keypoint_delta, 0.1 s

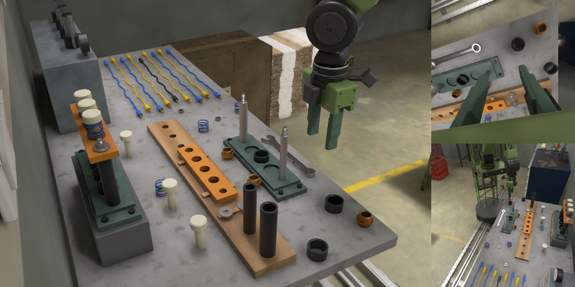R 200 447 713, 0 100 0, 38 0 -93, 53. Base. Camera 600, -2 53 85, 100 4 0

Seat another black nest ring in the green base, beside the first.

R520539476493500495509500503 B500500500
